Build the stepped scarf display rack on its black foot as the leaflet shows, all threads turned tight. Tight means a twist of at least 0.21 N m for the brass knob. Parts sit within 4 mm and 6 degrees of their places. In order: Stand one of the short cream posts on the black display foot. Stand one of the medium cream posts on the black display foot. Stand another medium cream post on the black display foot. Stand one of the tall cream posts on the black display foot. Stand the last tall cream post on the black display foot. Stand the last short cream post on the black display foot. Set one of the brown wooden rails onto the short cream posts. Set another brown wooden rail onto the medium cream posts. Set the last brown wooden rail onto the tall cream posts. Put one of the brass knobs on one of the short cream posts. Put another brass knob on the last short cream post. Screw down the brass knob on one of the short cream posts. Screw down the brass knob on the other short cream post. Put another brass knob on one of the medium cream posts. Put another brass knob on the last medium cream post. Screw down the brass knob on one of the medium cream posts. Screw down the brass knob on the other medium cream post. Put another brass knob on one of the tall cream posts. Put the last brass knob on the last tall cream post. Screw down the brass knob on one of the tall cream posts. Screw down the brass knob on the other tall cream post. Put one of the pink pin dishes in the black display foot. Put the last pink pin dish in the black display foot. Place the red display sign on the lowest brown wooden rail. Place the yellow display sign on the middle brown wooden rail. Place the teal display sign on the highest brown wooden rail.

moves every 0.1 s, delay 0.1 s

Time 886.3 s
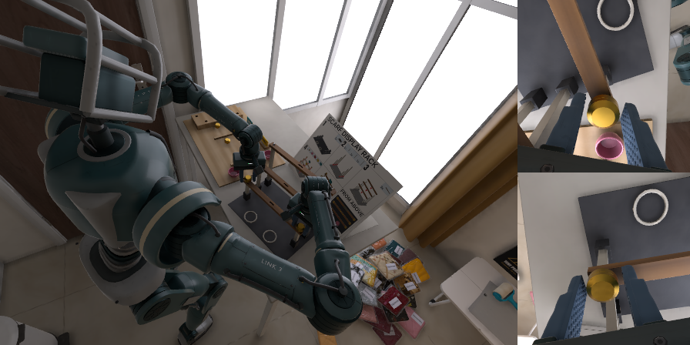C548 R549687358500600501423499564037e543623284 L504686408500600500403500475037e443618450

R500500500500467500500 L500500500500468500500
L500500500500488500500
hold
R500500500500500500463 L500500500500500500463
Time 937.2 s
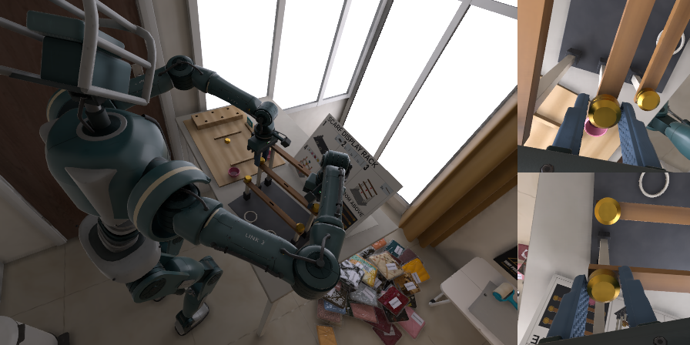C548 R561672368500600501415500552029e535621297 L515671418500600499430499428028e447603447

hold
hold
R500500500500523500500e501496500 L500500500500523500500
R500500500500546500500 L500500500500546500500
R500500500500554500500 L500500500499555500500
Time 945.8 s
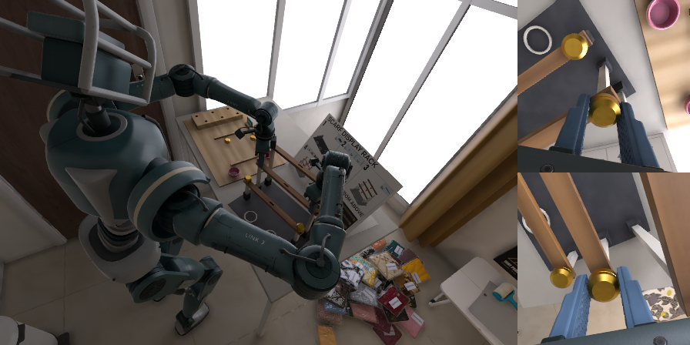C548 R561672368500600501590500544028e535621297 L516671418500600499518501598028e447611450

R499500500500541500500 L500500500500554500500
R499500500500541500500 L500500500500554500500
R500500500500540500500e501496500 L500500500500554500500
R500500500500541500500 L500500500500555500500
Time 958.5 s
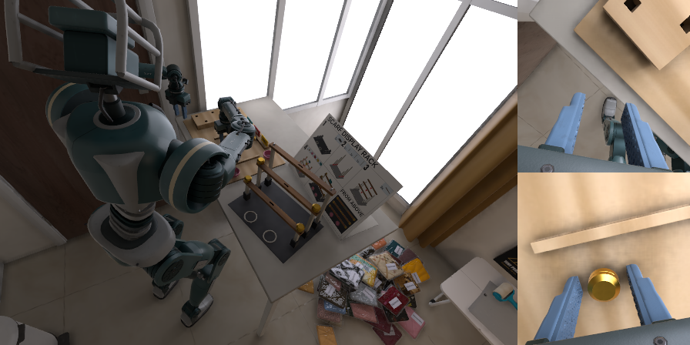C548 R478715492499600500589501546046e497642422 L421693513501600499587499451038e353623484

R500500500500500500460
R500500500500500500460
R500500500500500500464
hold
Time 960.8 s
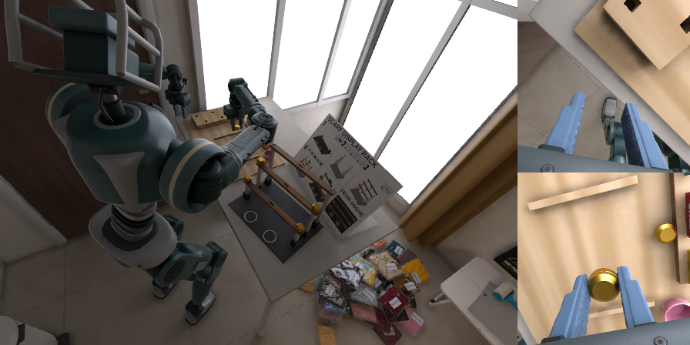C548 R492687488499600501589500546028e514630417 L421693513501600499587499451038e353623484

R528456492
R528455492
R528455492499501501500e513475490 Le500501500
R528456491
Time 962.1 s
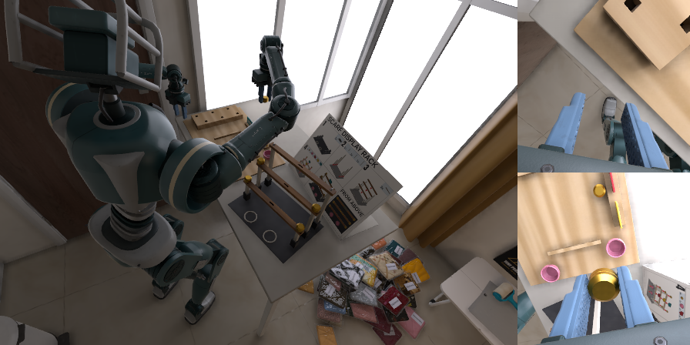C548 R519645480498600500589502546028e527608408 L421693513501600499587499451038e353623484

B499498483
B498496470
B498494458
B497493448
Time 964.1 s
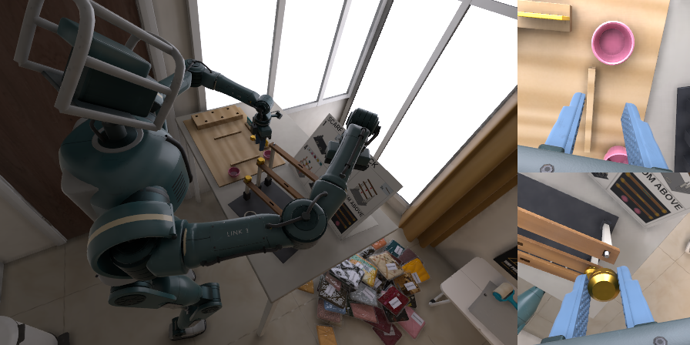C548 R570645377499600502597502477028e530609316 L517693464500600499535499406038e447623487

hold
hold
hold
L500500502500495500503
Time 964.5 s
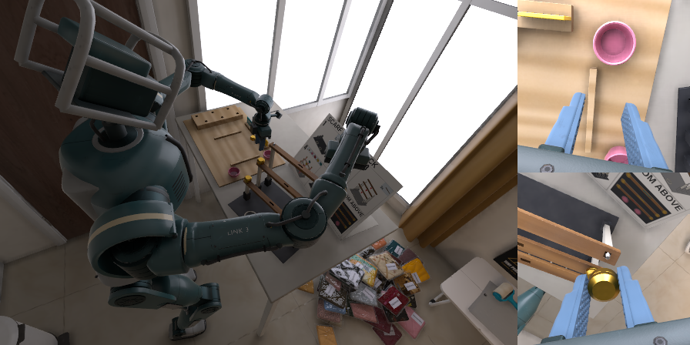C548 R570645377499600502597502478028e530609317 L517693465500600499535499406038e446623487

L499500504500489500500
L499501506500484500500
L499501507500482500500
L499501507500481500500
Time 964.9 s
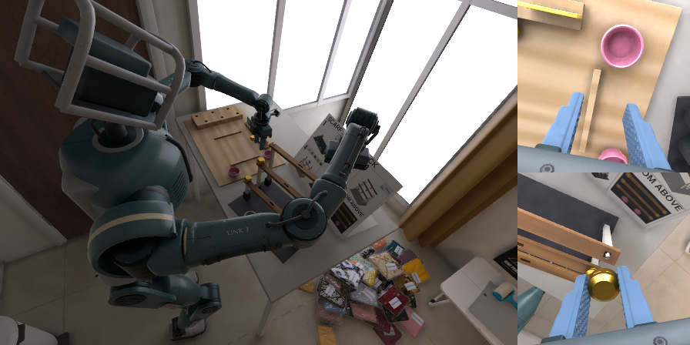C548 R570645377499600502597502478028e530609317 L516693466500600499548499412041e446624487

L498501507500480500500
L498501507500480500500
L499501507500481500500
L499501507500481500500
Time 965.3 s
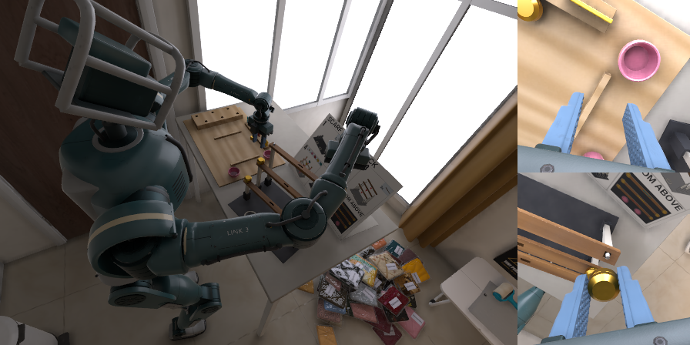C548 R570645377499600502597502478028e530609317 L516694469500600499571499430041e444624488

L498501507500481500500
L498500507501481500500
L499500508501481501500
L499501507500481501500
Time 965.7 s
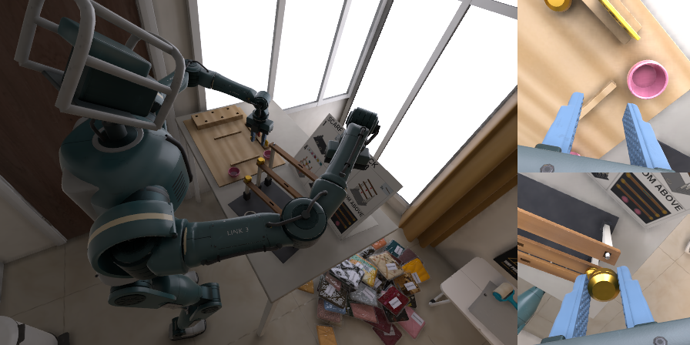C548 R570645377499600502597502478028e530609317 L515694472500600499589499453041e443624488

L499501506500481500500
L498500507500481500500
L498500508500481500500
L499501507500481500500e497497501
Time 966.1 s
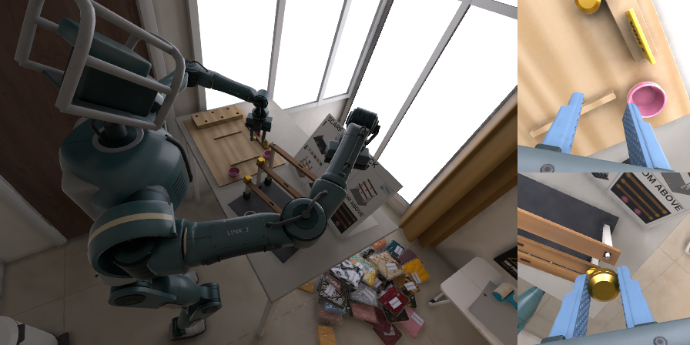C548 R570645377499600502597502478028e530609317 L515694475500600499598500481041e442625488

L499501507500481500500
L499501507500481500500
L498501507500480500500
L498501507501480500500
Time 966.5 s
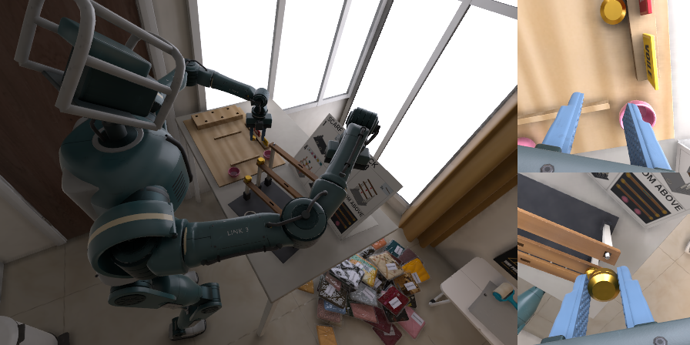C548 R570645377499600502597502478028e530609317 L514695479500600498600500510041e441624489

L499501507501481500500
L499501507500481500500
L499500508500481500500
L498500507500481500500
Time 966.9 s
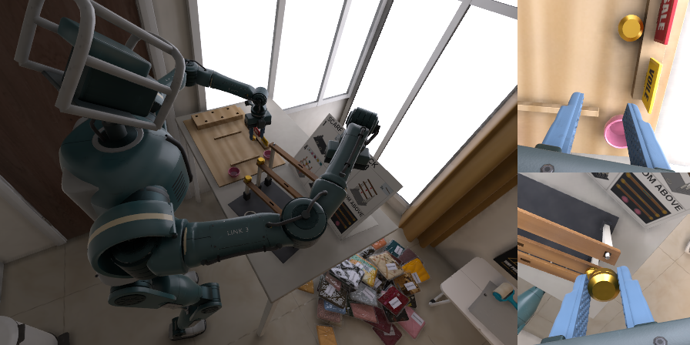C548 R570645377499600502597502478028e530609317 L513695482500600499592500538041e440624489

L498501507500481500500
L499501507500481500500
L499501507500481500500
L498501507500481500500
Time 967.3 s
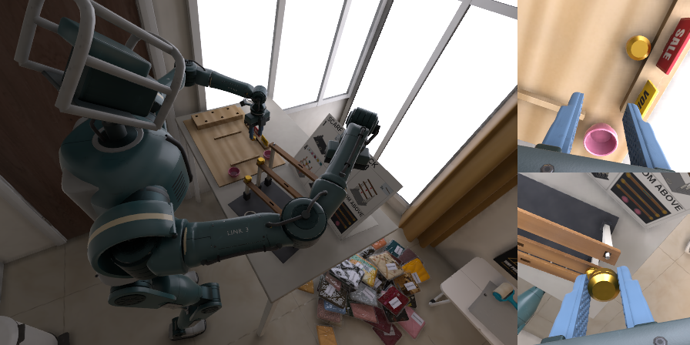C548 R570645377499600502597502478028e530609317 L513695485500600499577500563041e439625489

L498501507500481500500
L499501507500481501500
L499501507500481501500e500496500
L499501507501481500500
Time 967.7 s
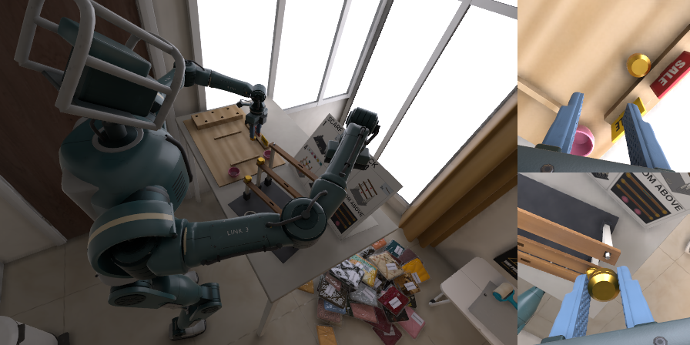C548 R570645377499600502597502478028e530609317 L512696488500600499556501583041e438625489

L499500508501481500500
L498501507500481500500
L498501507500481500500
L499501507500481500500
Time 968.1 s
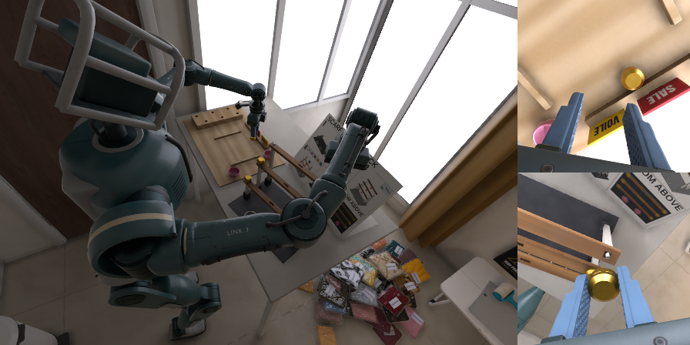C548 R570645377499600502597502478028e530609317 L511696491500600499530501596041e438624489

L499502507500481500500
L499503507500481500500
L498503507501481500500
L498503507501481500500
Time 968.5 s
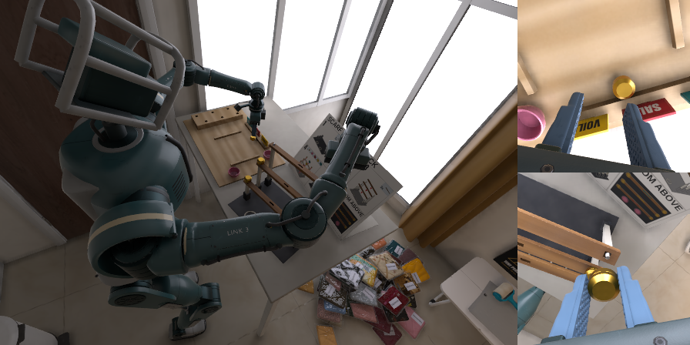C548 R570645377499600502597502478028e530609317 L511697494500600499501501600041e438625490

L499504507500481500500
L499506507500481500500
L499508507500481500500
L499509506500484500500
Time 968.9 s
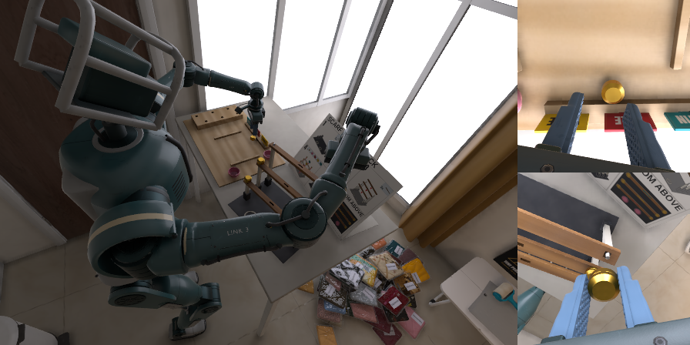C548 R570645377499600502597502478028e530609317 L510699497500600499472501596041e438626490

L499509505500487500500
L499505503500492500500
hold
L500500500
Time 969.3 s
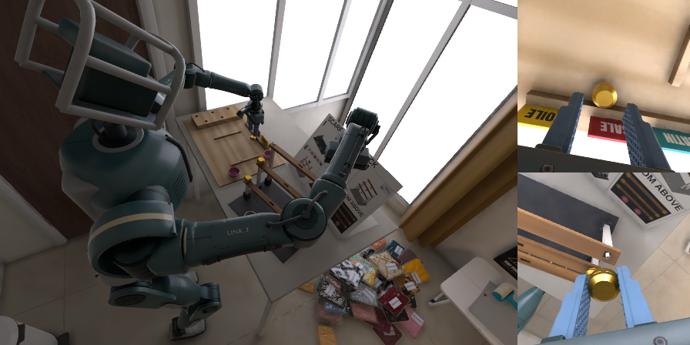C548 R570645377499600502597502478028e530609317 L510702499500600499454501589041e438627489

hold
L500502500
L501512501
L502523502501499500500
L501526502
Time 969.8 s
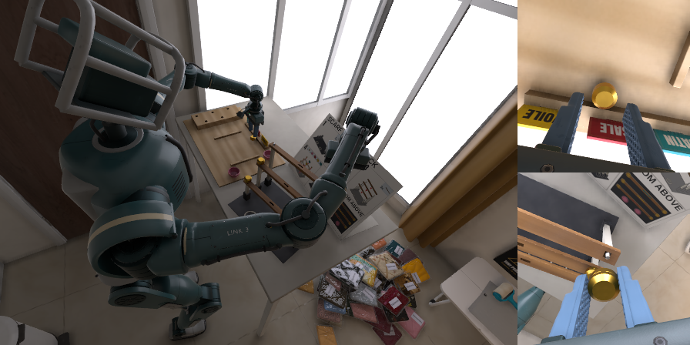C548 R570645377499600502597502478028e530609317 L510704500500600499453501589041e439628489

L500523501
L500513500
L500505500
L500500500
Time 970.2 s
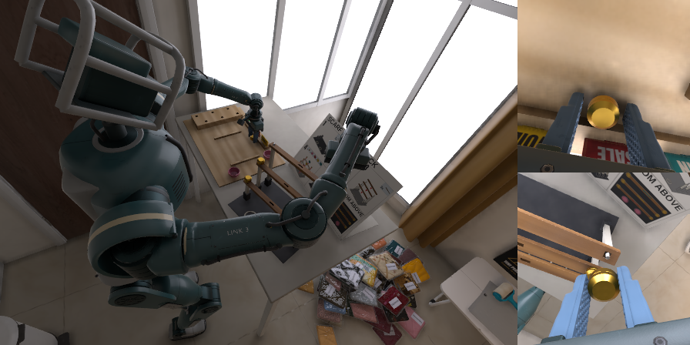C548 R570645377499600502597502478028e530609317 L510714500500600499453501588041e441632488

L500500500500500500460
hold
hold
hold
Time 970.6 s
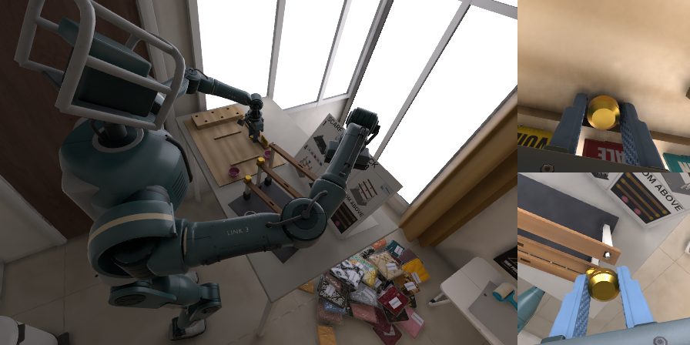C548 R570645377499600502597502478028e530609317 L510714500500600500453501588029e441632488

hold
hold
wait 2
L500485500
L500469498500499500500
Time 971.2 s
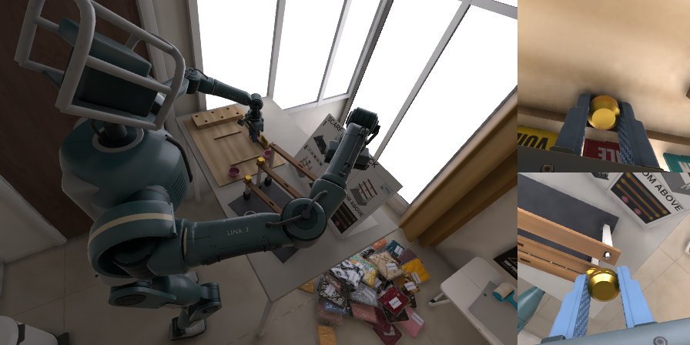C548 R570645377499600502597502478028e530609317 L510713500500600499453501588028e441632488

L502459492500496500500e492481504
L504458485500492500500
L506460475499487500500
L507464468499483500500
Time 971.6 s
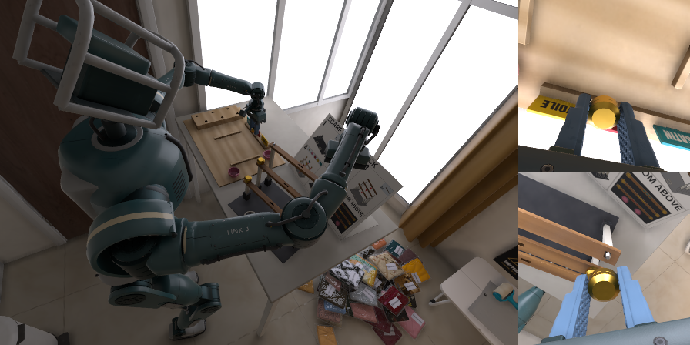C548 R570645377499600502597502478028e530608317 L511696495501600500445501584028e438625489

L509468464500482500500
L509471462500481501500
L509472462499481501500
L508472463499481500500
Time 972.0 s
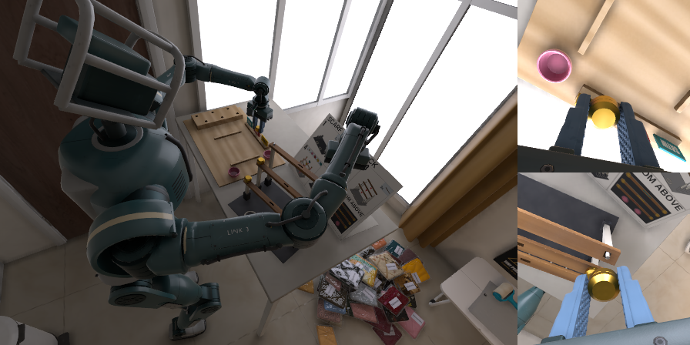C548 R570645377499600502597502478028e530608316 L515682480501600500424501565028e440621489

Re500500501 L508472463500481500500e514488495
L509471462500481500500e516487494
L509471462500481500500e519487492
L509472462500480500500
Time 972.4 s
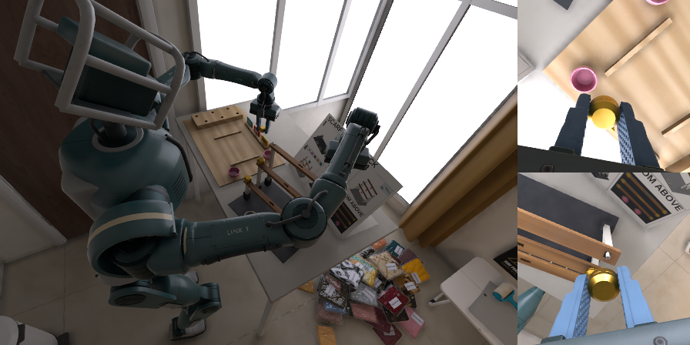C548 R570645377499600502597502478028e530608317 L519670463501600500409501542028e446616487

L508472463500480500500
L508472463499481500500
L509472463499481500500
L509472463500481500500
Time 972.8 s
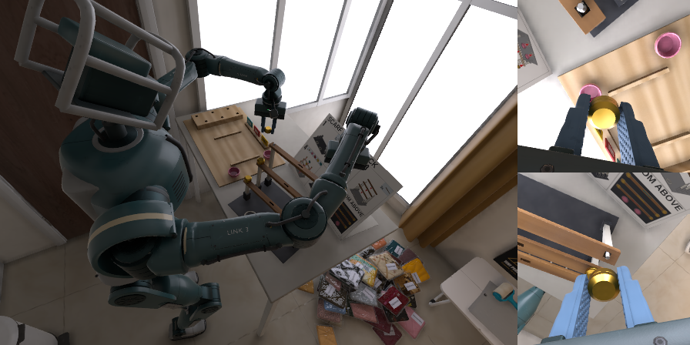C548 R570645377499600502597502478028e530608317 L522658447501600499401501514028e454611483

L509471462500481500500
L508473464500482500500
L506479472499486500500
L504485481499490500500
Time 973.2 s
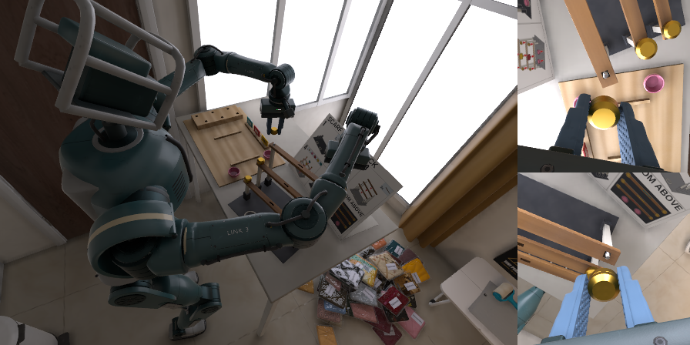C548 R570645377499600502597502478028e530608317 L526646432501600500401501487028e464605476

L502493491500494500500
L501498497500498500500
hold
hold
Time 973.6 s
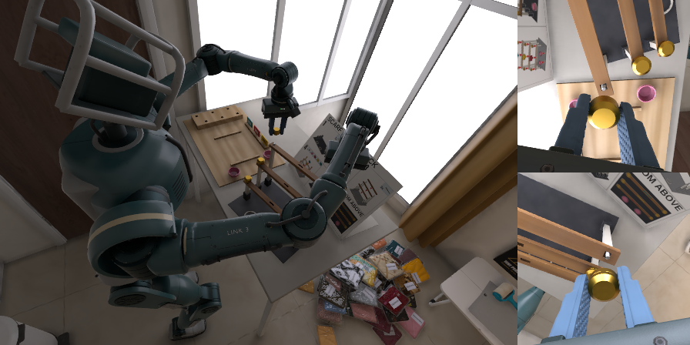C548 R570645377499600502597502478028e530608317 L527643428501600499402501480028e467602473

L499508501
L499515502
L499519503
L499519503
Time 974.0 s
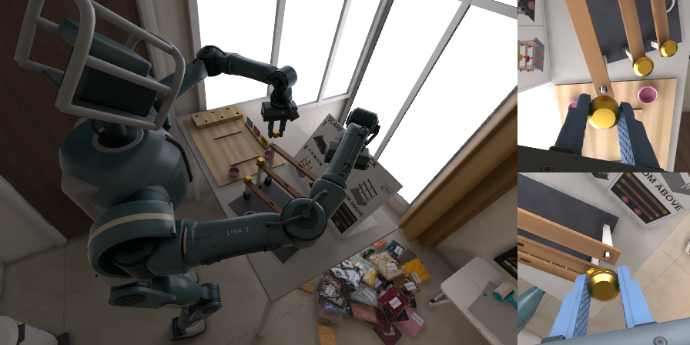C548 R570645377499600502597502478028e530608317 L527647429501600499402501480028e467604473

L499516501
L500511498e500500500
L501507497e502499498
L501505497
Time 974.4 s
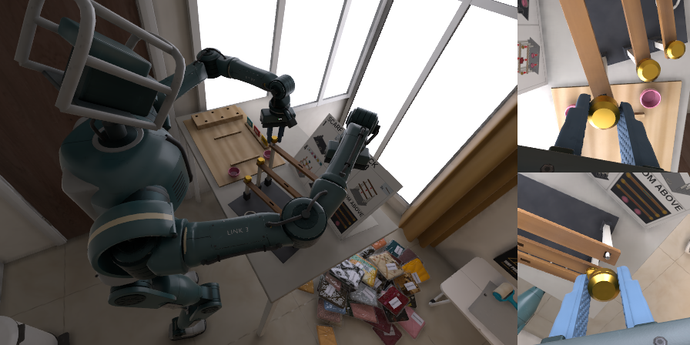C548 R570645377499600502597502478028e530608317 L527654429501600499402501480028e466606474

L501507499
L500507500
L499504500
hold
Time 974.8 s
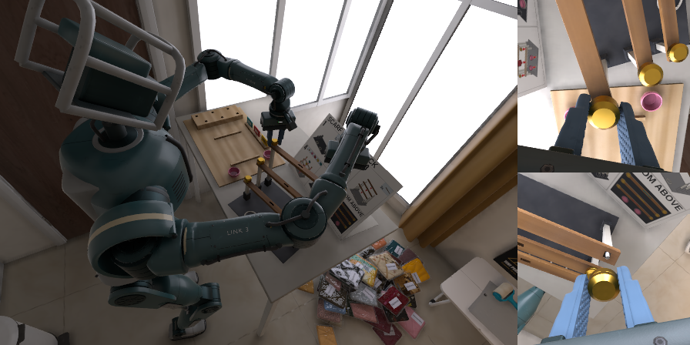C548 R570645377499600502597502478028e530608317 L527656428501600499402501480028e467607474

L500502501
hold
R500500500500499500500
R500500500500495500500
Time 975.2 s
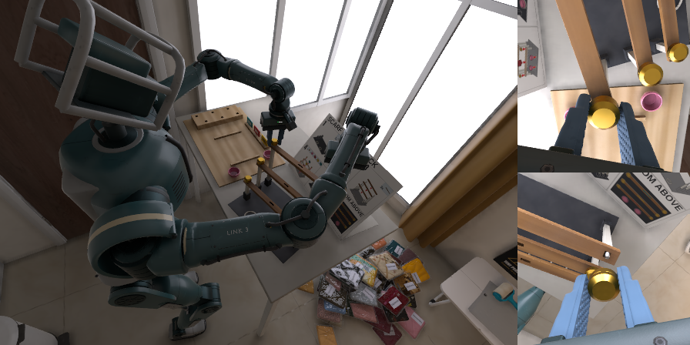C548 R570645377499600502597502478028e530608317 L527656428501600499402501480028e467607474

R501500500500491500500
R501500500500487500500
R500500500500483500500
R500499500500482500500
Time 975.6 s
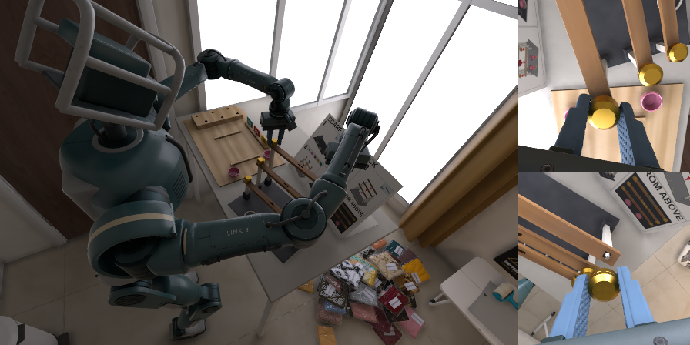C548 R570645377499600502600501493028e530609317 L527656428501600499402501480028e467607474

R501499500500482500500
R501500501500483500500
R501500501499483501500
R501500500499482501500
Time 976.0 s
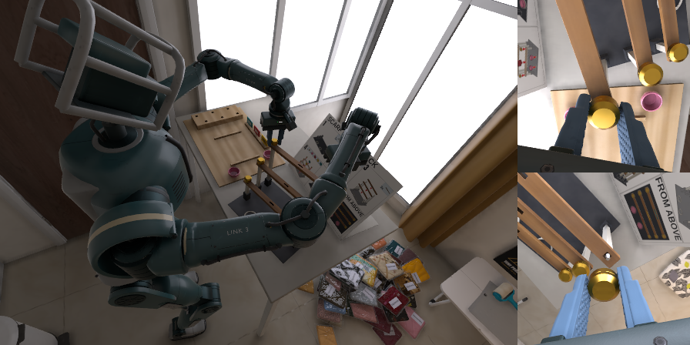C548 R571645377499600501598501520028e530609317 L527656428501600499402501480028e467607474

R500499500500482500500
R500500500500483500500
R501500500500483500500
R501500500500483500500
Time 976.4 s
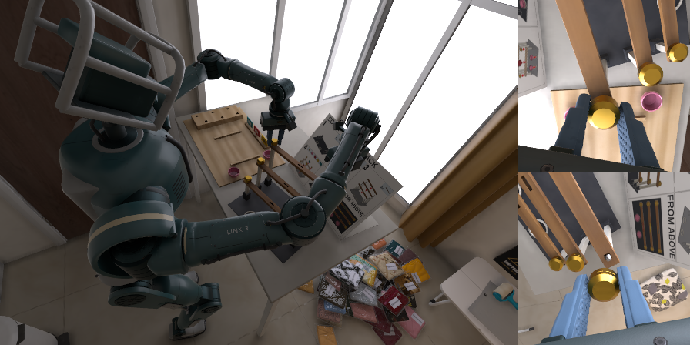C548 R571645377498600500589501545028e530609318 L527656428501600499402501480028e467607474

R501500500500483500500
R501500500500487500500
R501500500500491500500
hold
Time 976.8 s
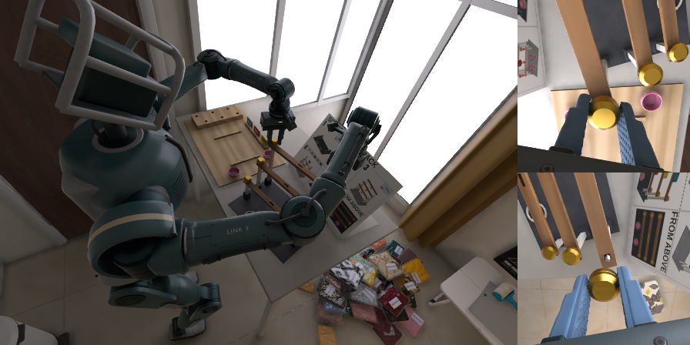C548 R571645377499600500577501564028e530609318 L527656428501600499402501480028e467607474

hold
R500500500500500500500
hold
R500501500
R501511500e500502495
R503521501501500499500
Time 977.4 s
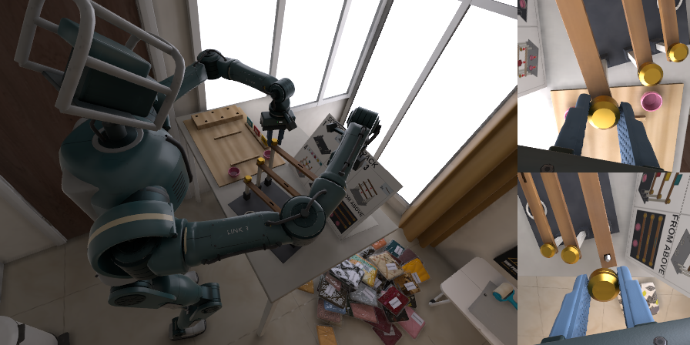C548 R571646377499600500575501566028e530609318 L527656428501600499402501480028e467607474

R503522502
R501518503
R500512503
R499507502
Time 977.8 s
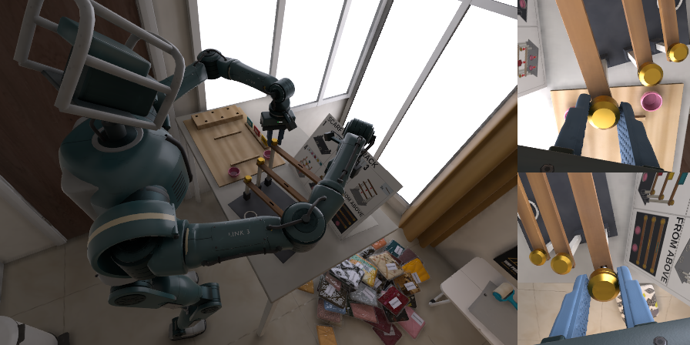C548 R572654378499600501575500566028e530613317 L527656428501600499402501480028e467607474

R499506501
R500507500
hold
R500502500
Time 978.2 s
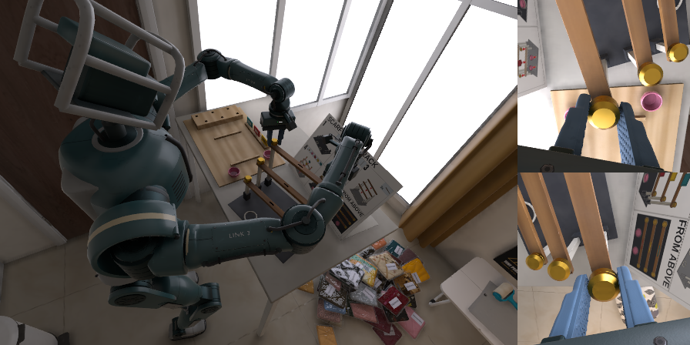C548 R572657378500600501575499566028e530614317 L527656428501600499402501480028e467607474

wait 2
R501502500500517500500 L500502500501523500500
R501502500500535500500 L500502500501546500500
R500502500500543500500 L500502500500555500500
R500502500500543500500e500498499 L500502501500556500500
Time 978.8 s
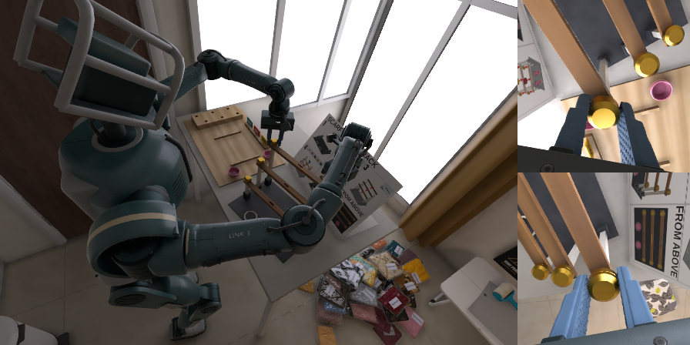C548 R572657378500600501589500545028e530615317 L527656428501600499401501513028e467608474

R500502500500543500500 L500502501500556500500
R500502500500543500500 L501502500500556500500
R500502500500543500500 L501502500500556500500
R501502500500543501500 L500502500500556500500
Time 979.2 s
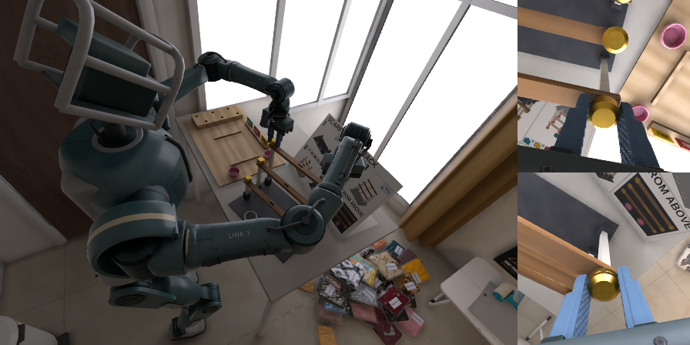C548 R572657378500600501599500483028e530615316 L527656428501600499442501581028e467610474

R500502500500543501500 L500502500500556500500
R500502500500543500500 L500502500500556500500e500501500
R500502500500543500500e499499497 L500502500500556500500
R500502500501543500500 L500502500500556500500
